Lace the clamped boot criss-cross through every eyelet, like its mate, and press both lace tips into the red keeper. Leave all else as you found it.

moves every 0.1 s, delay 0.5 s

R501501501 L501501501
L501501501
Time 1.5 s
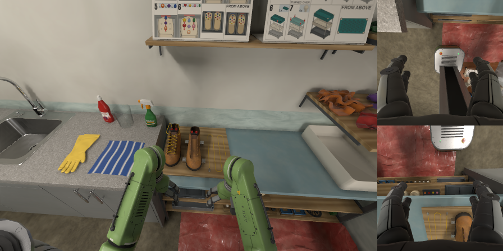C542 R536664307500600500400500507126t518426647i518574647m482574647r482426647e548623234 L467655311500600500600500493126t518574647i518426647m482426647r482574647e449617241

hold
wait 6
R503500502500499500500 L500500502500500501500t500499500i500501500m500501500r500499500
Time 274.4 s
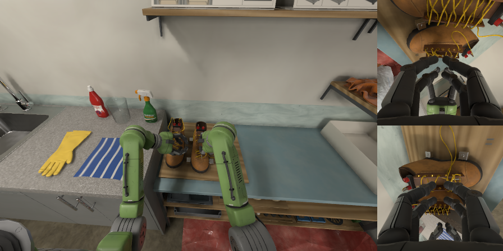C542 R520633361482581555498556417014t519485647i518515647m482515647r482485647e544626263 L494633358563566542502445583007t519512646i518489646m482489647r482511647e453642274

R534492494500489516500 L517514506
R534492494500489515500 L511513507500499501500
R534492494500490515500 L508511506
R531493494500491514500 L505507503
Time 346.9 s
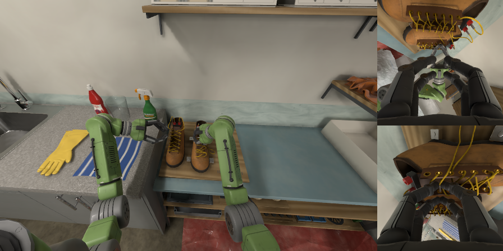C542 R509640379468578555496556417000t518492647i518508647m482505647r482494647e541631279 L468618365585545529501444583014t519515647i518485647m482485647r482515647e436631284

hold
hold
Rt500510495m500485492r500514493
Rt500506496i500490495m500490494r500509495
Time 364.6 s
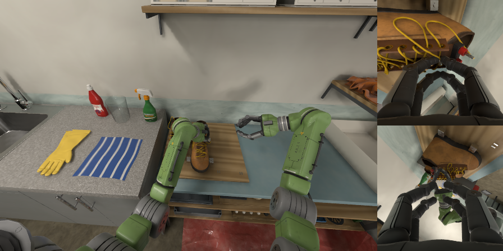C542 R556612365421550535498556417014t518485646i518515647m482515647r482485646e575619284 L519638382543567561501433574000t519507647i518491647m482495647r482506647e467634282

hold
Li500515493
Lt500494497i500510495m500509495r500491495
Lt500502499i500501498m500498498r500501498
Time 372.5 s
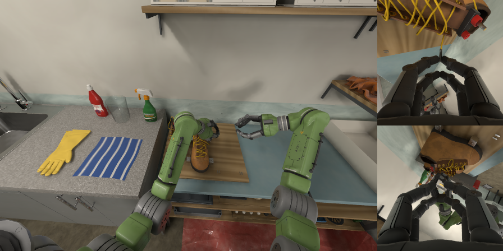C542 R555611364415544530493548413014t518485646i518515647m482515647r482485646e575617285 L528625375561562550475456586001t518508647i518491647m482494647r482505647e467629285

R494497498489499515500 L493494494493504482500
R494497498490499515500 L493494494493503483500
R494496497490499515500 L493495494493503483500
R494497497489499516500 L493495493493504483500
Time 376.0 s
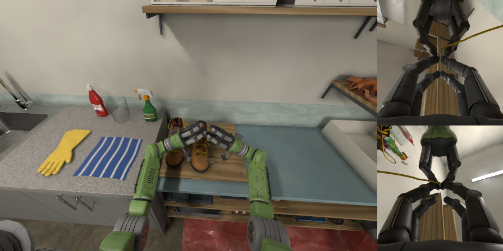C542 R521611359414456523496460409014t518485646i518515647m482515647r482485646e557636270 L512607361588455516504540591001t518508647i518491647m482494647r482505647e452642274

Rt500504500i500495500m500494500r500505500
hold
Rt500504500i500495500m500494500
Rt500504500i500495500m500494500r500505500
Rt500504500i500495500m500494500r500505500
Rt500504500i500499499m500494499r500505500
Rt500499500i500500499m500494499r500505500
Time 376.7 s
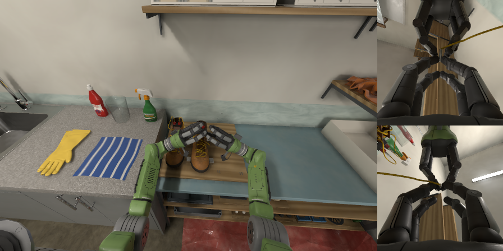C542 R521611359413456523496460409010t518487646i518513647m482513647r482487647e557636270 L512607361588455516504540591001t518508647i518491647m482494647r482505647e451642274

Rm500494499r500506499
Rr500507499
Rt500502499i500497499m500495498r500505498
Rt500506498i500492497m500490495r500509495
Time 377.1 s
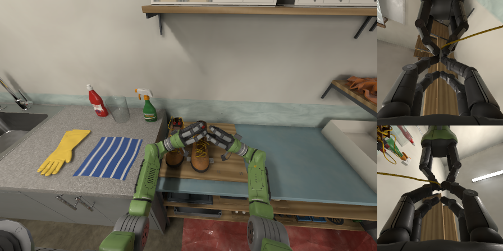C542 R521611359413456523496460409003t518491647i518509648m482506647r482492647e557636270 L512607361588455516504540591001t518508647i518491647m482494647r482505647e451642274

Rt500507497i500491496m500488494r500511494
Rt500506498
hold
hold
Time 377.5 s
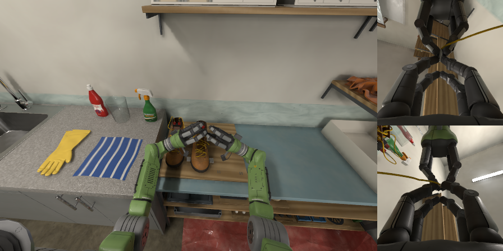C542 R521610359413456523496460409005t518490647i518510647m482505648r482493648e557636270 L512607361588455516504540591001t518508647i518491647m482494647r482505647e451642274

Lt500496498i500505498m500506497r500494497
Lt500501500i500501500m500501500r500499500
Li500499500m500499500r500501500
Lt500501500i500498500m500499500r500502500
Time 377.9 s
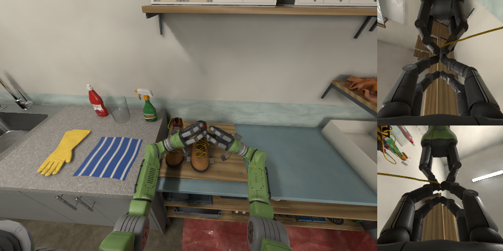C542 R521610359413456523496460409001t518492646i518509646m482505648r482493647e557636270 L512607361588455516504540591001t518508647i518491647m482494647r482505647e451642274

Lt500502500i500498500m500498500r500502500
Lt500503500i500497500m500497500r500503500
Lt500506499i500494499m500492499r500508499
Lt500504499i500496499m500493499r500507499
Lt500502500i500498500
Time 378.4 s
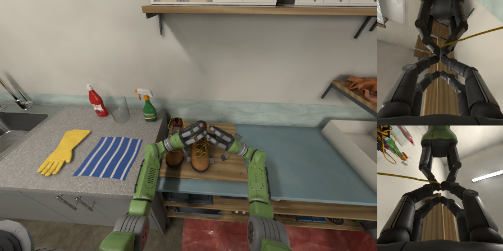C542 R521610359414456523496460409001t518492646i518509646m482505648r482493647e557636270 L512607361588455516504540591004t518510647i518490647m482493648r482507648e451642274

Lm500498500r500502500
hold
hold
R507493505500501499500t500507497i500490496m500487494r500513494 L492505497
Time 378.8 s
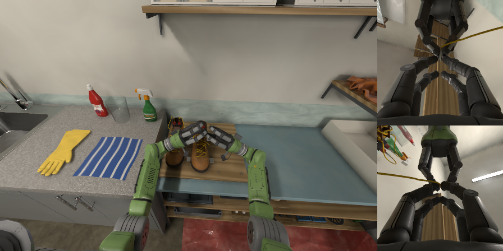C542 R521611359413456523496460409001t518492646i518509646m482505648r482493647e557636270 L512607361588455516504540591012t518514647i518486646m482488647r482512647e451642274

R513486512499503497500t500510495i500485493m500482490r500518491 L483509496501500502500
R518478518498505495500t500511495i500484493m500481490r500519491 L478509497505499507500
R522474522498506494500 L477507500510499511500
R525471525498507494500 L479504502512499514500
R525471526498507493500i500484492 L482502503512499515500
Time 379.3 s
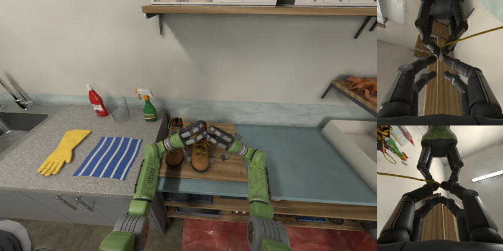C542 R521610359413456523496459409001t518492646i518509646m482505648r482493647e557635270 L511607361588455516504540591014t518515647i518485647m482485647r482515647e451642274

R525470525498507493500 L483501503513498515500
R524471524498507494500 L483500503513498515500
R521475521498506495500 L484500503513499516500
R518479517498504497500 L484500504512499516500
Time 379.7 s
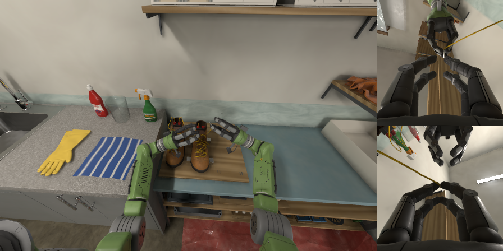C542 R529601368412463530487458410000t518492646i518508646m482504647r482494647e562630277 L502611361592463514499532595014t518515647i518485647m482485647r482515647e447641276

R515483514499503498500 L484501504512499515500
R512487512 L484500503513498515500
R510490509 L484500502513498515500
R509491506500501499500 L484500502513499515500
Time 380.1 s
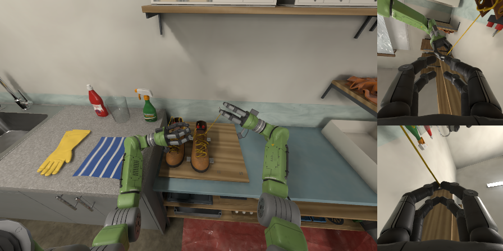C542 R539588379412472540474457413000t518492646i518508646m482504647r482494647e568621285 L494612362598482511491512599014t518515647i518485647m482485647r482515647e443638281

R508492505 L484501503513499516500
R506493505 L485501503512498516500
R506494505499501500500 L485500503512498515500
R506494505 L484500502513499515500
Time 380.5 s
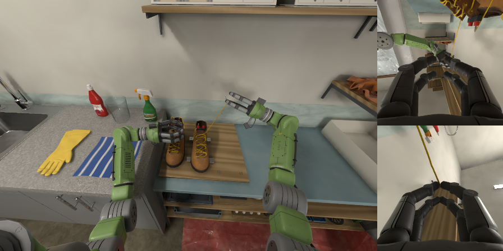C542 R544582386413475543471457415000t518492646i518508646m482504647r482494647e571615290 L486613364599502512488491599014t518515647i518485647m482485647r482515647e439634285

L484501502513499515500
L485501502512498516500
R502500499 L485501502512498515500
L486501502512499514500
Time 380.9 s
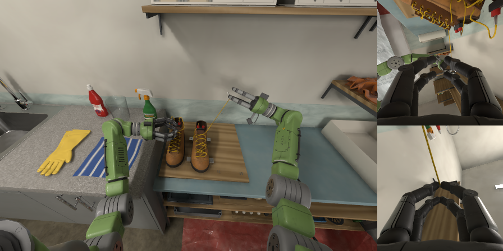C542 R547579388413476543469457415000t518492646i518508646m482504647r482494647e573611292 L479614366596522517490470595014t518515647i518485647m482485647r482515647e437631288

L492500501507499509500
L498500500
hold
hold
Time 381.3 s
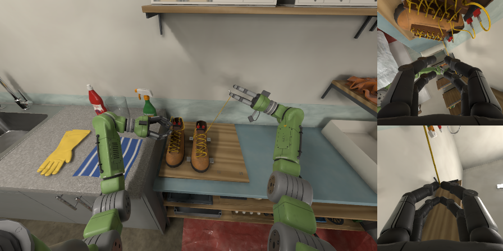C542 R548577390413477544469457416000t518492646i518508646m482504647r482494647e574610293 L470614368588540526498449586014t518515647i518485647m482485647r482515647e435629289

hold
hold
hold
R498507497490504505500i500485493m500482490r500518491
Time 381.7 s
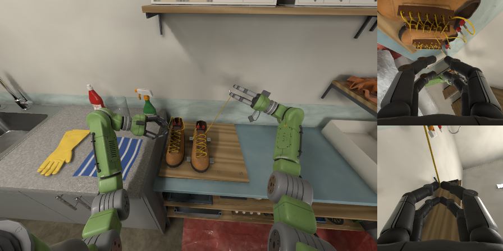C542 R548577390413477544469457416000t518492646i518508646m482504647r482494647e574610293 L468615369584545529501444583014t518515647i518485647m482485647r482515647e435629289

R494513496479508509500t500510496i500486494m500483491r500517492
R492517494473510512500
R491516494471511513500
R491518494470511513500t500509496m500484492
R491517495470511513500i500486494r500516492
R492518496470511513500
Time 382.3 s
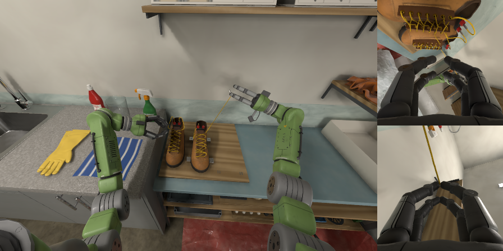C542 R547579389416478550468447422000t518492646i518508646m482504647r482494647e571615288 L468615369584545529501444583014t518515647i518485647m482485647r482515647e434629289

R492517496470511513500
R492516495469511513500
R492516495469511512500
R493515496469511512500
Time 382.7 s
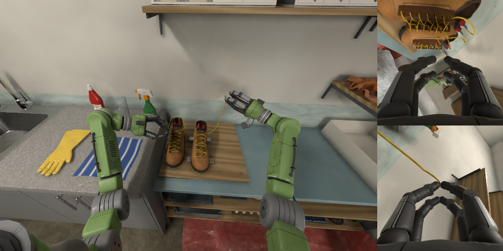C542 R544587388429489570471414458000t518492646i518509646m482504647r482494647e563622276 L468615369585545529501444583014t518515647i518485647m482485647r482515647e435629289

R495514497469511511500e491478500 Le498499500
R497512497468511511500
R498511496468510510500
R499510496467510509500
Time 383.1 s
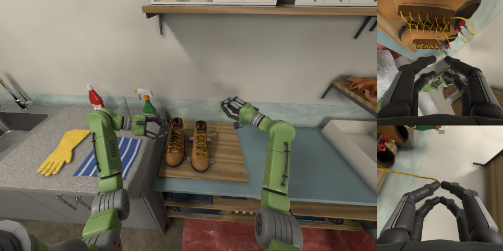C542 R540594387442511581486401504000t518492646i518509646m482504647r482494647e558620269 L468615369585545529501444583014t518515647i518485647m482485647r482515647e435629289

R501508496467510508500
R501507497467510508500
R501507497467510509500
R502508497467510509500
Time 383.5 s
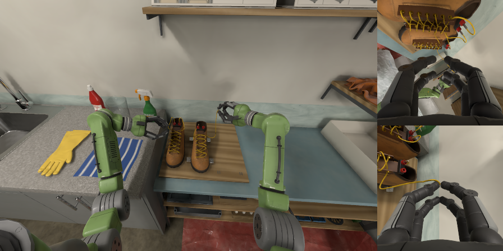C542 R538602386451539578507412548000t518492646i518509646m482504647r482494647e555612271 L468616369585545529501444583014t518515647i518485647m482485647r482515647e435630289

R502509497468511508500e501466530 Le497500500
R500510498470515508500e499479528
R497512501474521509500e496492521
R494514504482527507500e491506510 Le497499501
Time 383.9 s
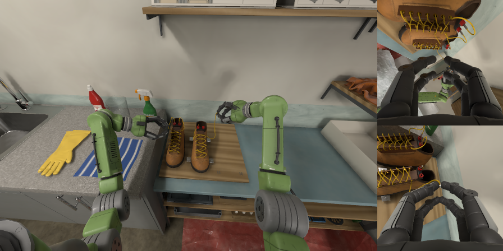C542 R537606385454566559526446580000t518492646i518509646m482504647r482494647e556597281 L468616369584545529501444583014t518515647i518485647m482485647r482515647e435630289

R491515505489531505500e486513497
R489515506495534503500e482518489 Le497499501
R486514507499534501500e479520487 Le497498501
R483514505501530500500
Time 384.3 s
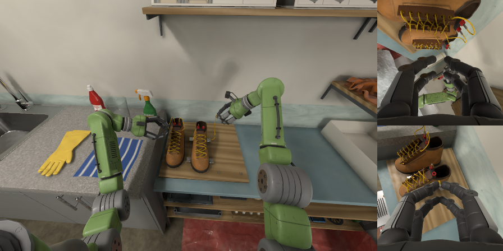C542 R537611384453581534547490588000t518492646i518509646m482504647r482494647e557588291 L468616369584545529501444583014t518515647i518485647m482485647r482515647e435630289

R480514502501525500500
R479512498501518500500
R479510496501512500500
R482510495500507500500
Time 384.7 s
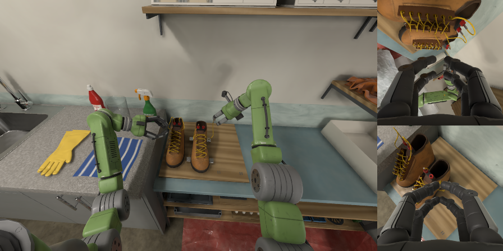C542 R533617387464584542582506557000t518492646i518509646m482504647r482494647e551594288 L468615369584545529501444583014t518515647i518485647m482485647r482515647e435629289

R485510495500505500500
R491510497
R496508498
R500505499
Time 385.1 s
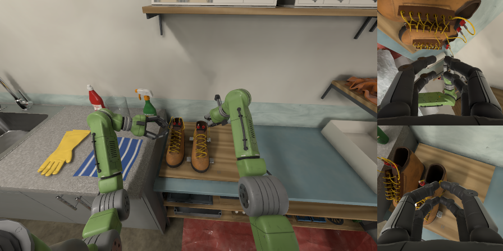C542 R524623388481583552596506526000t518492646i518509646m482504647r482494647e544599284 L468615369585545529501444583014t518515647i518485647m482485647r482515647e435629289

R501502499
hold
hold
hold
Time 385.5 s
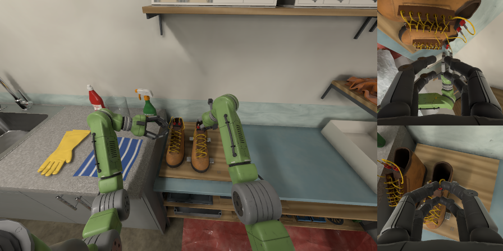C542 R519626387483583552597506522000t518492646i518509646m482504647r482494647e541601282 L468615369585545529501444583014t518515647i518485647m482485647r482515647e435629289

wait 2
R501503498503501501500
R502505498505501501500
R502506498504501501500
R501505499
R501504499497500499500
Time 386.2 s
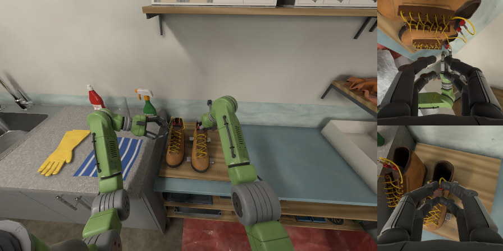C542 R519627387483583552597506522000t518492646i518509646m482504647r482494647e541601282 L468615369584545529501444583014t518515647i518485647m482485647r482515647e435629289

R501501500492499498500
R501499500489499498500
R501499500487499498500
R501498499487499497500
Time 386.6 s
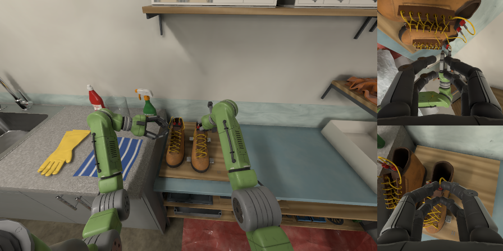C542 R519629387483581557598506521000t518492646i518509646m482504647r482494647e541605279 L468615369585545529501444583014t518515647i518485647m482485647r482515647e435629289

R501497499487499497500
R501497499487499497500e492475525
R501497499488499497500e492479524
R501498499492500498500
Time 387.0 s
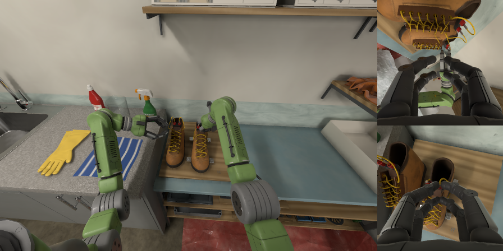C542 R519630387484587546597506521000t518492646i518509646m482504647r482494647e540597286 L468615369584545529501444583014t518515647i518485647m482485647r482515647e435629289

hold
hold
hold
hold
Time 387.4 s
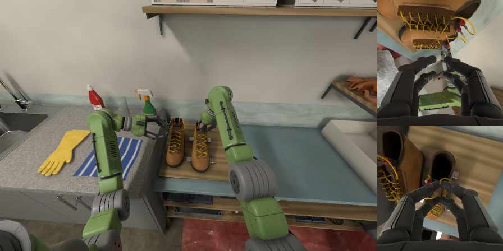C542 R519629387488595528597506522000t518492646i518509646m482504647r482494647e539588296 L468616369584545529501444583014t518515647i518485647m482485647r482515647e435629289

hold
R501503498t500515493i500478489m500476486r500524487
R501504498t500522487i500468480m500466476r500534477
R501505498t500523486i500467478m500465475r500536476
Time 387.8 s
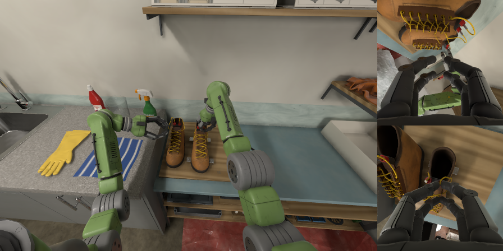C542 R519629387489597524598506521000t518492646i518509646m482504647r482494647e539586297 L468616369584545529501444583014t518515647i518485647m482485647r482515647e435629288

R502507498i500467478
R502508498i500467479m500465475
R501509498
R501511498499499500500
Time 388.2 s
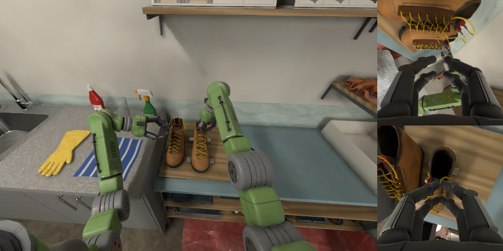C542 R519630387489596524598506521000t519493646i518508646m482504647r482494647e539587297 L468616369585545529501444583014t518515647i518485647m482485647r482515647e435629289

R501512498
R502512498
hold
hold
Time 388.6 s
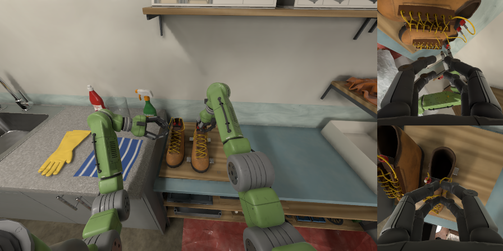C542 R519630387489596525598506521000t519493646i518508646m482504647r482494647e539588297 L468616369585545529501444583014t518515647i518485647m482485647r482515647e435630289

R501507498t500520489i500470482m500468478r500532479
R501503498t500515493i500478489m500475485r500525486
R501502499t499511495i500483492m500480489r500520490
R501500499t499508496i500487494m500484492r500516492
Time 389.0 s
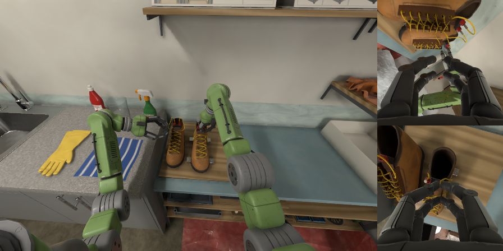C542 R519631388488596526597506522000t519493645i518508646m482504647r482494647e539589297 L468616369585545529501444583014t518515647i518485647m482485647r482515647e435630289

R501500498t500507497i500489496m500487494r500513494
R501499498t500506498i500491497m500488495r500511495
Rt500505498i500493497m500490495r500510496
Ri500494498m500491496r500509497
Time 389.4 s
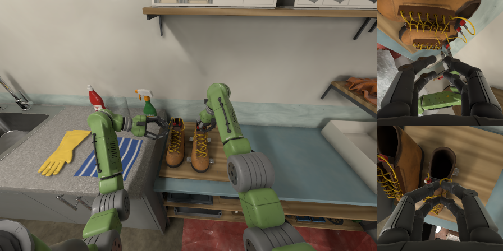C542 R519630387488596525597506522000t519493646i518508646m482504647r482494647e539587297 L468616369584545529501444583014t518515647i518485647m482485647r482515647e435629289

Rt500504499r500508497
Ri500495498m500492497r500508497
Rt500503499r500507497
hold
